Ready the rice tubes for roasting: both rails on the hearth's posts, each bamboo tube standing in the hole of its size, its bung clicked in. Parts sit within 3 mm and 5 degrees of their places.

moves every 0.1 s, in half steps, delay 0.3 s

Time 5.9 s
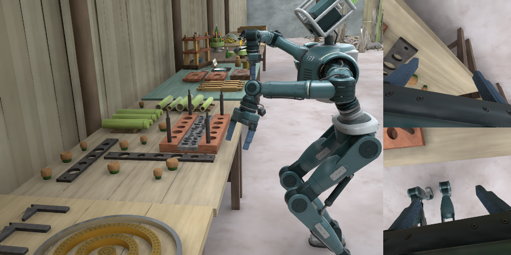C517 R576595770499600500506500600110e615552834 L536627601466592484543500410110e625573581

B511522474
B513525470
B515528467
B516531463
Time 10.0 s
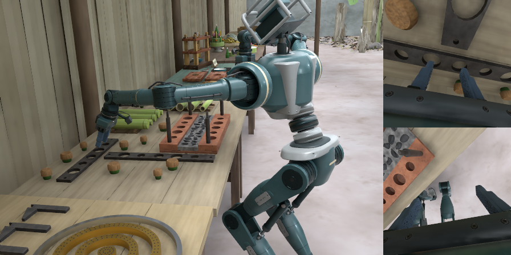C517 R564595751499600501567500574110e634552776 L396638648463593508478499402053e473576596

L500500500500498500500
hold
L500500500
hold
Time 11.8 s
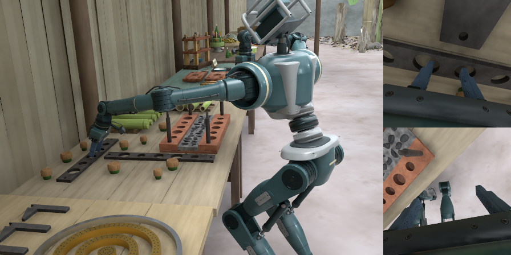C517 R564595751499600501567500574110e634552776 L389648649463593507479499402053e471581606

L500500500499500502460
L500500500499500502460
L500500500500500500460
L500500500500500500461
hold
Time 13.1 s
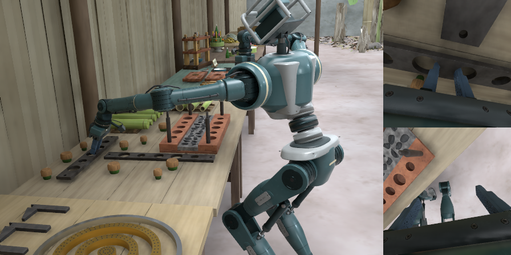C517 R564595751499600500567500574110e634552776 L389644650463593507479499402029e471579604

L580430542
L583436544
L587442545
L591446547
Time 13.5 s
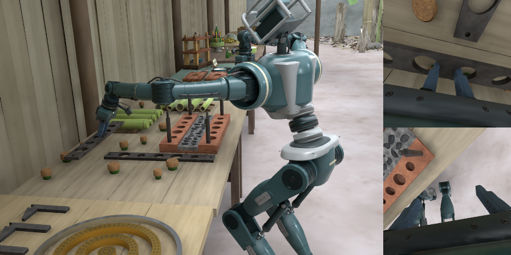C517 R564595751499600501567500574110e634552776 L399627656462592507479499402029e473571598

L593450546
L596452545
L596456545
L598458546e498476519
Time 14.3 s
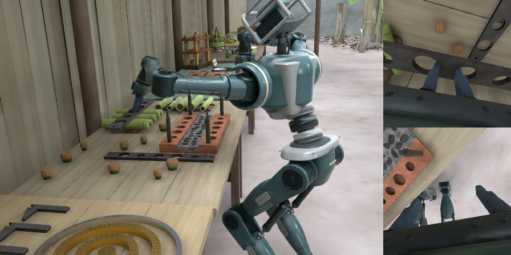C517 R564595751499600501567500574110e634552776 L436607674462592508480500402029e474564597

L603472544e498472552
L604478542e500470557
L604480542e502472565
L606482543e506470571
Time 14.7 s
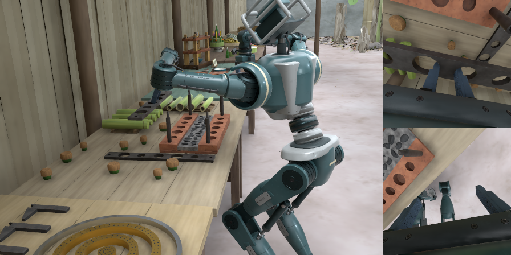C517 R564595751499600500567500574110e634552776 L454601682462592508480500402029e473559604

L607484541e511470576
L607486541e515470580
L606490539e520474585
L606494539e527472588
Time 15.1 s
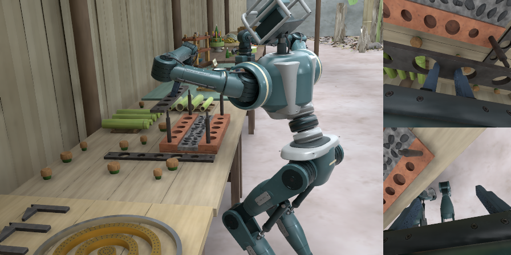C517 R564595751499600501567500574110e634552776 L478597692462592508480501402029e473553617

L606498537e540460585
L605502536e548452580
L597504533e550464577
L582506528e544480567
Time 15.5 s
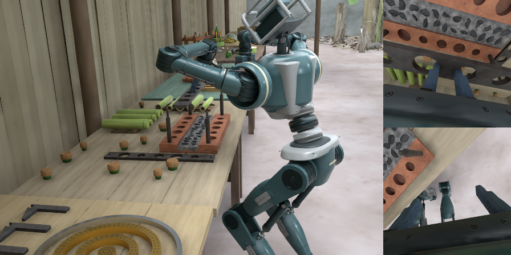C517 R564595751499600501567500574110e634552776 L500595701463592509480501402029e477547634

L563508521e534492554
L541504512500500500500e521496534
Le510498516
L504498500
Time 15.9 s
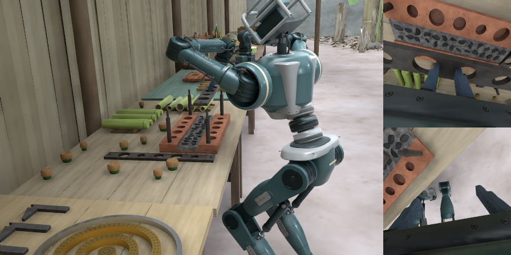C517 R564595751499600500567500574110e634552776 L520597707463592509479501402029e487540650

hold
hold
L497520501497500501500
L495542502
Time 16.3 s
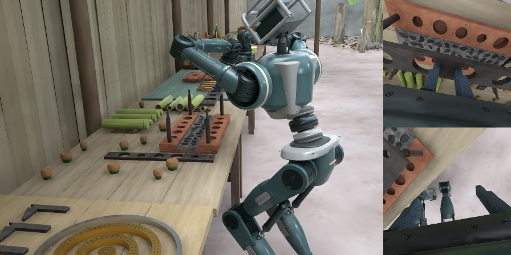C517 R564595751499600501567500574110e634552776 L525598709463593509479501402029e489540654

L496544500
L498530499497500501500
L501526498
L500528500
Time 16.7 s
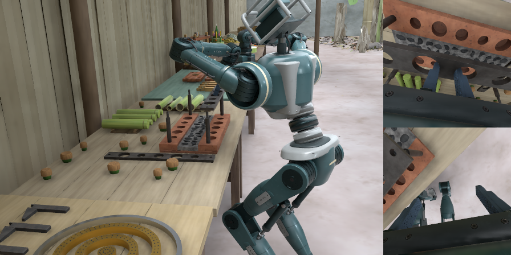C517 R564595751499600500567500574110e634552776 L524604709463593509479501402029e488542655

L500524500
L501516498
L501506498
hold
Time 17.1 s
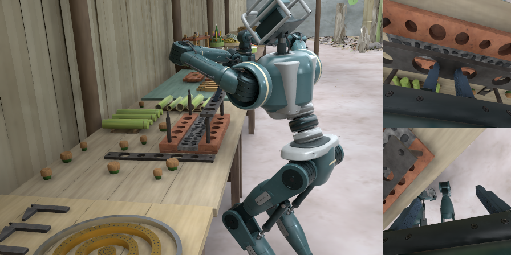C517 R564595751499600500567500574110e634552776 L524610709463593508479500402029e488545657

hold
L500504500498500499520
hold
hold
hold
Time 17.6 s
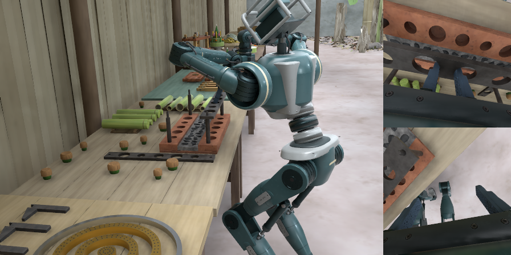C517 R564595751499600501567500574110e634552776 L524611709463593508479501402029e488546657

hold
hold
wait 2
L505480498
L508460497
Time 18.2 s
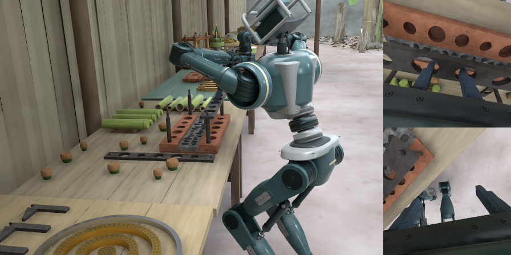C517 R564595751499600500567500574110e634552776 L524612709463593508479500402049e488547658

L509440495501490498500
L507430490501476498500
L503426484500468496500e517450482
L495428478500464496500e522436468
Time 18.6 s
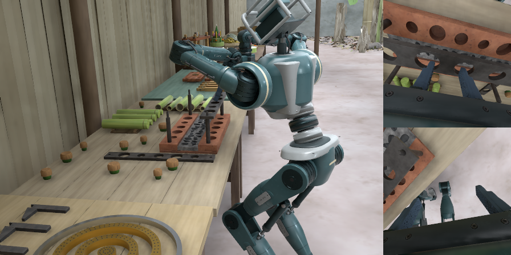C517 R564595751499600501567500574110e634552776 L525606709463593508480500402049e488545657

L485432471500462496500e513446458
L481440465500462496500e509454453
L477448460500462496500e507456448
L473454459502462496500e500466445
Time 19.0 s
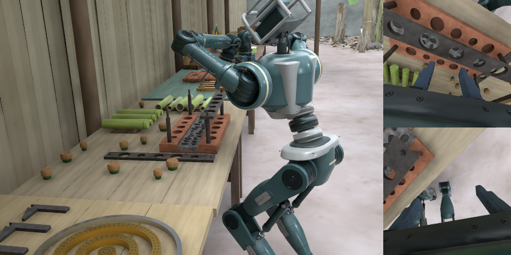C517 R564595751499600500567500574110e634552776 L525591705465594499503500400049e491535653

L470464455502462496500e496476443
L467472453500462496500e500474438
L468478452502462496500e498480439
L468484452503462495500e490492442
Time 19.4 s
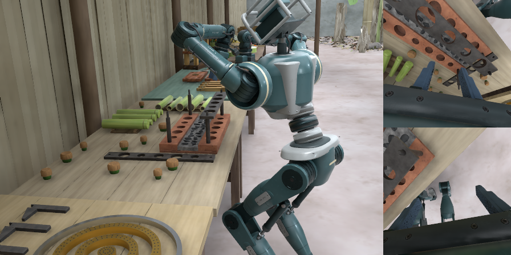C517 R564595751499600501567500574110e634552776 L520581697470595491530501405049e492526642

L466490451503462495500
L465494453502462496500
L467498453502464496500
L467502453504464497500
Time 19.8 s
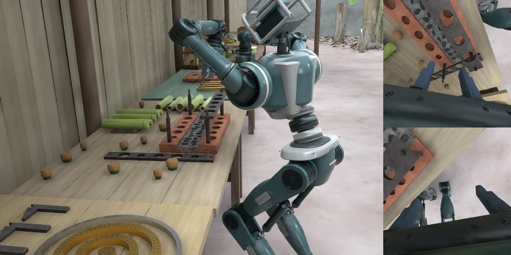C517 R564594751499600500567500574110e634552776 L513577687477596485555500417049e491523630

L467506453504462497500
L468510454504462497500
L469514457504462497500
L469516457503462499500e494518446
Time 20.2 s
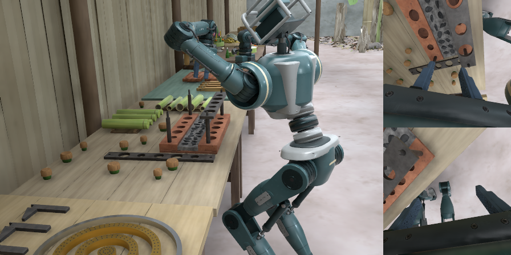C517 R564595751499600500567500574110e635552776 L506577677484597482575500434049e488525618

L469516459503462499500e496520447
L471516462503466499500e494522451
L481512475503478499500
hold
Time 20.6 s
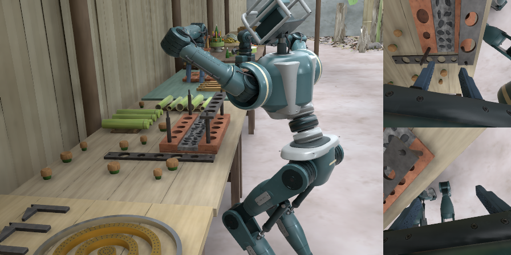C517 R564595751499600500567500574110e635552776 L499580668490598481591500458049e485530607

hold
hold
hold
hold
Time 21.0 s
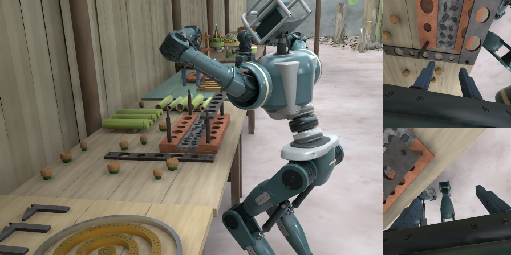C517 R564595751499600501567500574110e634552776 L496582663494598481595500470049e485533600

L489510486503486499500
L477520469503470499500
L470528460505462498500
L470528461504462500500
L470530464504462500500
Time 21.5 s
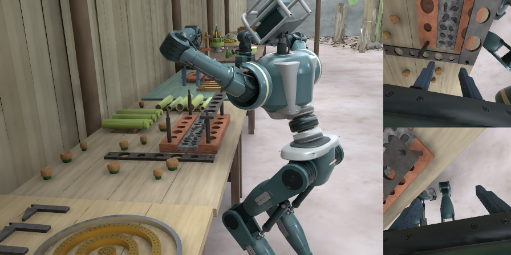C517 R564595751499600500567500574110e634552776 L496582663494598481596501473049e484534599

L472532465504462500500
L472534465504462500500
L471534467504462502500e507536457
L471536469504462502500e508536460
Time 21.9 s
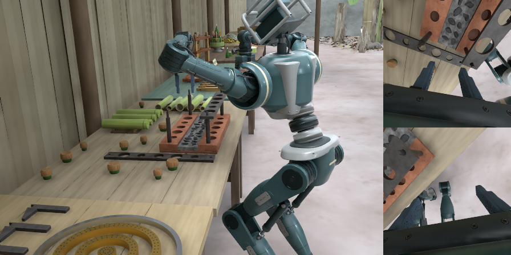C517 R564595751499600500567500574110e634552776 L489588655500599484600500500049e484542589

L472538469504462502500
L472540469504462502500
L472542471504462502500
L471544473504462502500
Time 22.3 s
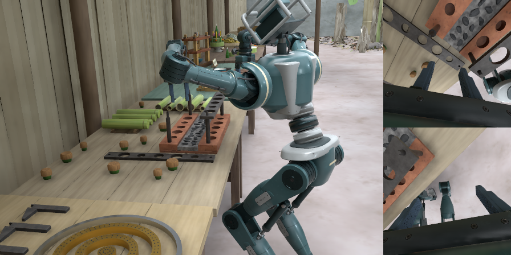C517 R564595751499600500567500574110e634552776 L484594648503599487597500524049e485550579

L471546473505464504500
L470548475505464504500
L472550476503462504500
L473552478503462504500
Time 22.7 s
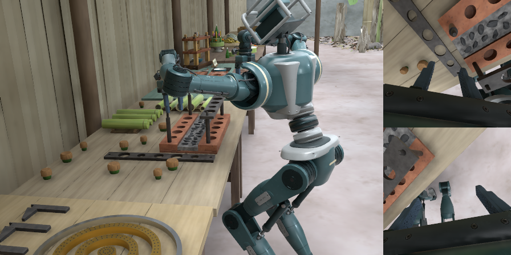C517 R564595751499600500567500574110e634552776 L478604641505600492585500553049e486560572

L472556480503462504500
L470558484503462504500
L469560486503462504500
L469564490502462505500
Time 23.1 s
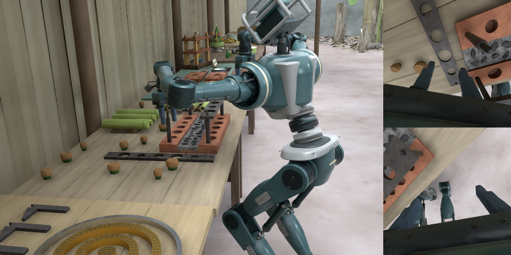C517 R564595751499600500567500574110e634552776 L472614636504600496568500574049e489569566

L470568493502464505500
L471566500502466505500
L476562504500468504500
L481550509501476503500
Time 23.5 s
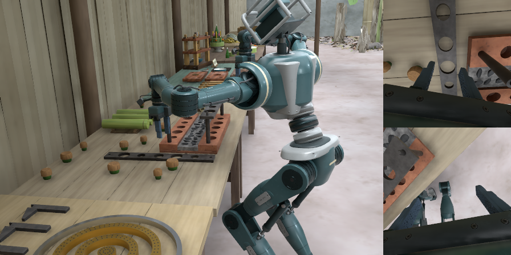C517 R564595751499600500567500574110e634552776 L465627633502600499545500589049e492574563

L488536507501482503500e489500508
L491518505e494504504
L496506503
hold
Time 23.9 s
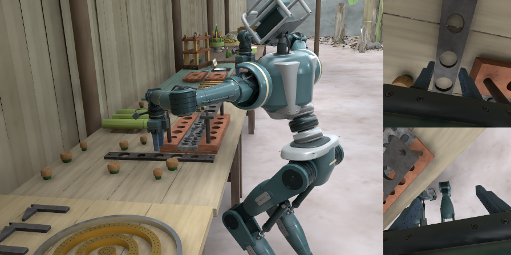C517 R564595751499600501567500574110e634552776 L460640633500600500524500597049e490574565

hold
L500500500500500500530
hold
hold
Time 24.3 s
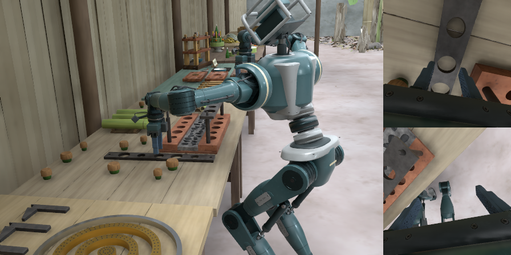C517 R564595751499600500567500574110e634552776 L459642634499600500520500598049e489574566

hold
hold
hold
L500502500
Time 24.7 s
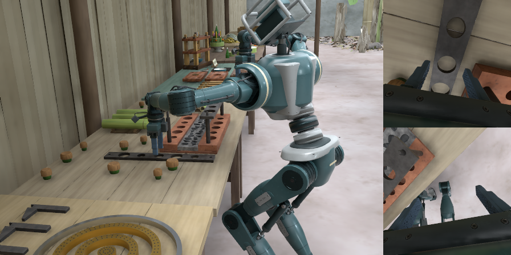C517 R564595751499600501567500574110e634552776 L459642634499600500520500598071e489574566

L503516499
L504532497
L504536497
L500530500
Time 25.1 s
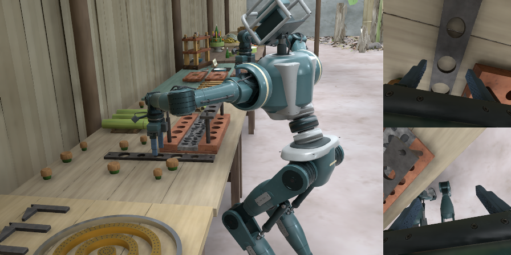C517 R564595751499600501567500574110e634552776 L459643634499600500520500598079e489574566

L500516500
L500506500
hold
hold
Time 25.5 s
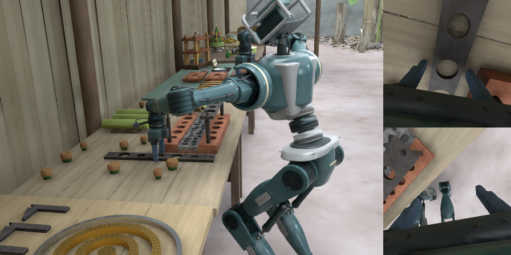C517 R564595751499600501567500574110e634552776 L460649634499600500520500598079e489574567

L500500500501500498460
L500500500501500498460
L500500500500500500460
L500500500500500500460
L500500500500500500460
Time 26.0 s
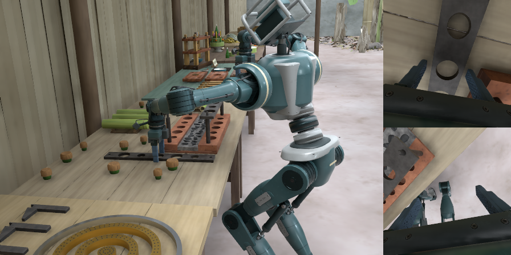C517 R564595751499600501567500574110e634552776 L460650634499600500520500598075e489574567

L500500500500500500490
L500496500500500500490
L500480500500500500490
L500460500
L496432503500508500500
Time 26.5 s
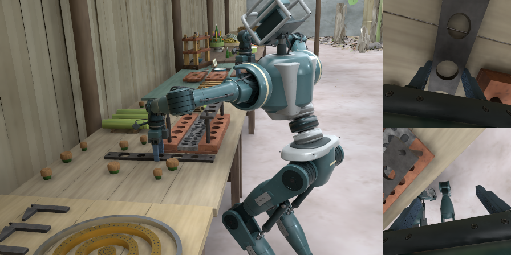C517 R564595751499600501567500574110e634552776 L460650634499600500520500598059e489574567

L491410505500516500500
L481396511499526502500
L477396516499532502500
L474400523499536502500
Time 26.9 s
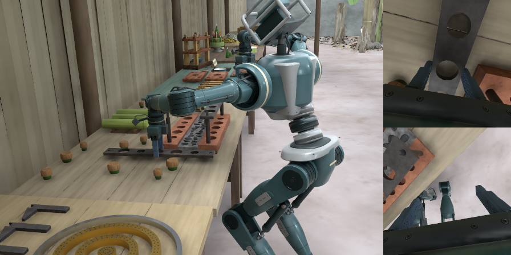C517 R564595751499600501567500574110e634552776 L460643634500600500522500598059e490574566

L476406528502536501500e477476531
L479412536502536501500e476472537
L485422542502536501500e479460541
L488424550501536503500
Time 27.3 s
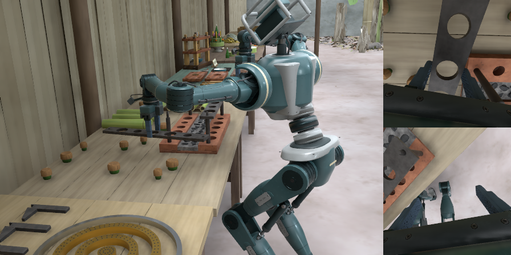C517 R564595751499600501567500574110e634552776 L455622637500600499543501590059e487570569

L494430555501536503500
L502440561500536500500
L510448564500536500500
L516458569502536501500
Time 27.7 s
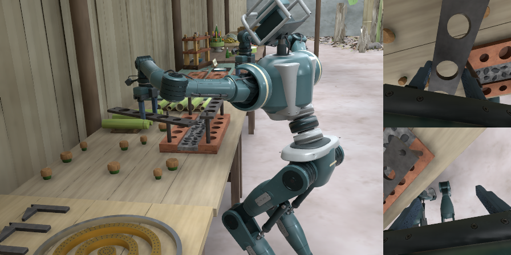C517 R564595751499600500567500574110e634553776 L452606645500600500566500576059e483563577

L521464572502536501500
L528474573502534501500
L533480575500536500500
L537486577500536500500e493474561
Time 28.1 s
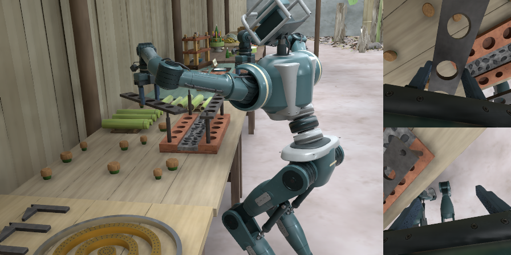C517 R564595751499600501567500574110e634553776 L453596658500600500583500555059e479555589

L541492577500536500500e495476562
L543498578502536501500e497480563
L545502579502536501500e498486565
L548506580500536500500e500490571
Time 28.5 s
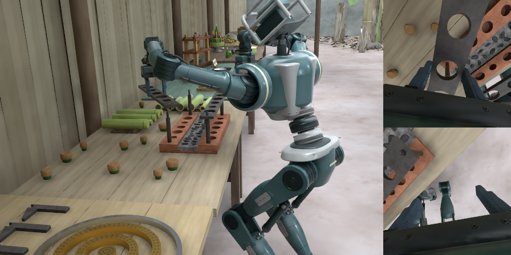C517 R564595751499600501567500574110e634553776 L459592674500600500595500531059e476549602

L553510580500536500500e503494574
L553516580500534500500e506496571
L549516574502528501500
L539514558500522500500
